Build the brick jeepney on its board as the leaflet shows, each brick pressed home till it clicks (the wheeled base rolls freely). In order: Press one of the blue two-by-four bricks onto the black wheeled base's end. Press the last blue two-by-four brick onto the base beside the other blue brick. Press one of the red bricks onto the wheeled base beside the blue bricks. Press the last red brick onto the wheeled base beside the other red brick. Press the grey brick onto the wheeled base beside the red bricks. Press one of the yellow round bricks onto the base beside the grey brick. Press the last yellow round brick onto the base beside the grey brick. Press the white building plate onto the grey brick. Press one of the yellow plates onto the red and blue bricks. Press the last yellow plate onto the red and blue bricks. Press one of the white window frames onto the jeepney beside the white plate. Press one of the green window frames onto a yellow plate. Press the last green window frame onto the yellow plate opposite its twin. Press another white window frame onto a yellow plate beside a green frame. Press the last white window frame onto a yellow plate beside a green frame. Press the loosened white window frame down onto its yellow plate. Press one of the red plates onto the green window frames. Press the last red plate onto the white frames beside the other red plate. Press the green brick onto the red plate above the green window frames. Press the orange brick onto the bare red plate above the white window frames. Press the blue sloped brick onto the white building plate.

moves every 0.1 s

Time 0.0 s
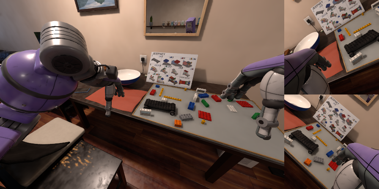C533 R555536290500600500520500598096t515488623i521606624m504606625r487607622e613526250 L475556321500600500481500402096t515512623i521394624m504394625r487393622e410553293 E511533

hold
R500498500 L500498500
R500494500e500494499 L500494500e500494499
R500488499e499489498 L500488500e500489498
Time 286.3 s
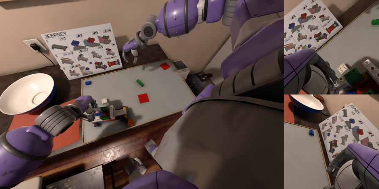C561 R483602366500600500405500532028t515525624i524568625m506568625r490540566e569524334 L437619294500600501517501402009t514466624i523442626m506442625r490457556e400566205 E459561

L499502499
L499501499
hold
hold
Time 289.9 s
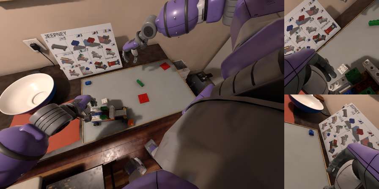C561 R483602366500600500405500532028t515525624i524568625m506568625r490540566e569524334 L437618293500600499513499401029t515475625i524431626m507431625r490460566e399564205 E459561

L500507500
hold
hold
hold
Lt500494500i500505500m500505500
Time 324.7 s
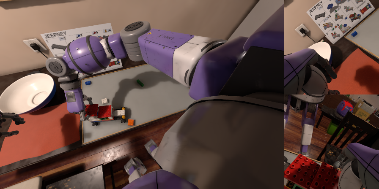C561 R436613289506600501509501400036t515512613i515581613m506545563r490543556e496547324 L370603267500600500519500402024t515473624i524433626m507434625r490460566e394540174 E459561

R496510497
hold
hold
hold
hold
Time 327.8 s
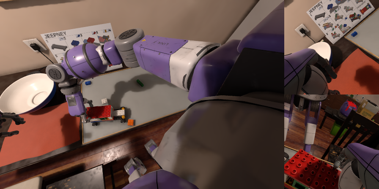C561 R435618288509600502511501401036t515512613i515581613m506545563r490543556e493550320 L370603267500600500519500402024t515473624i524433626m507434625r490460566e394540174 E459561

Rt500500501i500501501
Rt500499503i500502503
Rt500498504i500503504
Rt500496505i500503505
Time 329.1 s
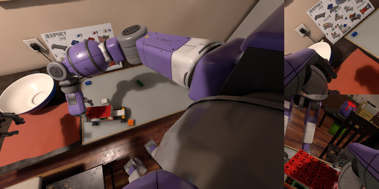C561 R435616288504600502511501401044t515507620i515587621m506544572r490540564e496548323 L370602267500600500519500402024t515473624i524433626m507434625r490460566e394540174 E459561

R500495500m500500502
Rr500500501
hold
hold
R500502499500500501500t500504494i500495492
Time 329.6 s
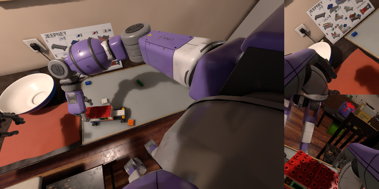C561 R435614288500600500511500401043t515507620i515587621m506544574r490540566e498548324 L370602267500600500519500402024t515473624i524433626m507434625r490460566e394540174 E459561

R500503500t501511486i501489486
R500504500t501511487i501489488
R500504500t501510492i502491494
R500504500t499500500i500497499
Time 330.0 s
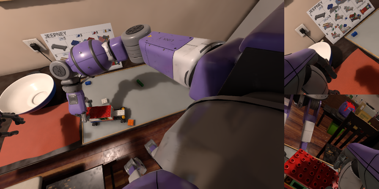C561 R435616288500600500511500401025t516519606i516574607m506544574r490540566e498549324 L370602267500600500519500402024t515473624i524433626m507434625r490460566e394540174 E459561

R500504500t500504499i501496499m500500498r500500498
R500505500t500503500i500499500m500500501r500501500
R500506500t500502499i500497500m500500501r500501500
R500509500t501504499i501495499m500500498r500500498
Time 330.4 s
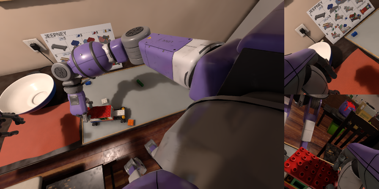C561 R435618288500600500511500401020t516522606i517571607m506544574r490541566e498550323 L370602267500600500519500402024t515473624i524433626m507434625r490460566e394540174 E459561

R500512500t501500500i500499500m499500500r500499500
R501516500t501501501i500502501m500500501
R501519500i499504502r500500502
R502518499
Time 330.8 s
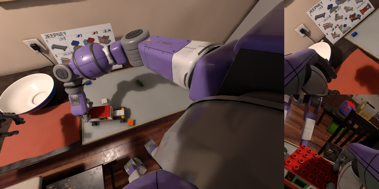C561 R434620289498600500511500401017t516524604i517570606m506544574r490540566e497552323 L370603267500600500519500402024t515473624i524433626m507434625r490460566e394540174 E459561

Rt501498503i499503503
hold
Rt501501502i500499501m500500499r500500499
Rt501504501i500496500m500500497r500500497
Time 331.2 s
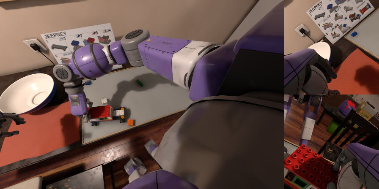C561 R434620289498600500511501401017t516524604i517570605m506544574r490540566e497552323 L370603267500600500519500402024t515473624i524433626m507434625r490460566e394540174 E459561

R503516499t501506501i500495500
R503506499i500495501m500500497r500500497
R502496501t501502503i500498503m500500497r500500497
R501488502t500499502i500500503m500500497e500490504
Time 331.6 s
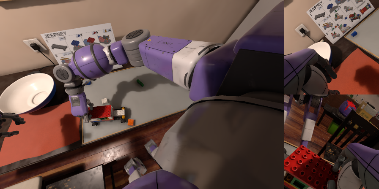C561 R435619288499600500511500401010t517529605i518566605m506544570r490540562e498552323 L370603267500600500519500402024t515473624i524433626m507434625r490460566e394540174 E459561

R500481501t500497501i500502501m500500497r500500497
R501480500t499494501i499505501m500500505r500500505
R500482500
R500489500i499503501
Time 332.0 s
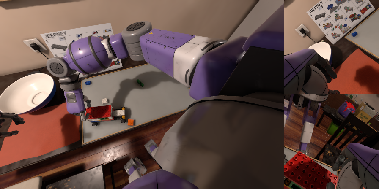C561 R435612288499600500511500401017t517524606i517570607m506544573r490540565e498547325 L370602267500600500519500402024t515473624i524433626m507434625r490460566e394540174 E459561

hold
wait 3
Rt501499501i500501502m500500501
Rt501494509i500508511m499501512
Rt502483517i502521517m498510532
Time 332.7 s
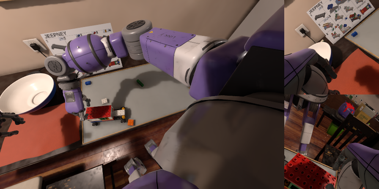C561 R435611288500600500511500401022t517522609i516574612m506543578r490540566e498546325 L370602267500600500519500402024t515473624i524433626m507434625r490460566e394540174 E459561

Rt499475516i506529513m499539546
Rt500474508m501559536
Rt499481500i505509500m502550516
Rt498491498i502503499m502525502
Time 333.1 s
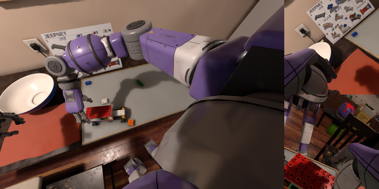C561 R435611288500600500511500401093t517492624i523602625m506598626r490540566e498547325 L370602267500600500519500402024t515473624i524433626m507434625r490460566e394540174 E459561

Rt498496499i501504499m500509500
Ri500502500m500503500
Ri500501500
hold
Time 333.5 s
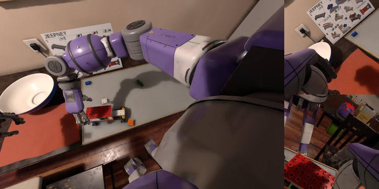C561 R435611288500600500511500401096t515488623i523605624m506606625r490540566e498547325 L370602267500600500519500402024t515473624i524433626m507434625r490460566e394540174 E459561

R502499502500501500500t500507501i500498501m500497500
R509495510500504500500t500511501i500492501m500491500
R518492519500508500500t500512501i500489501m500488500
R528494528500512500500t500512500i500488500m500488500e539493521
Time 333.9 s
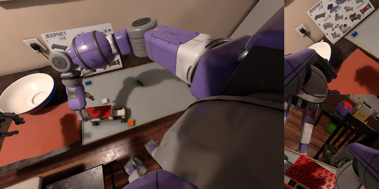C561 R439609292499600500505500400084t515498624i523597626m506598625r490540566e504546329 L370602267500600500519500402024t515473624i524433626m507434625r490460566e394540174 E459561

R534499534500515500500t500512500i500490500m500488500e547494522
R535503536500516500500t500513500i500489500m500488500e550496518
R535505536499516499500t500514500i500489500m500488500e549499513
R534505536499516500500t500512500i500489500m500488500e547498509
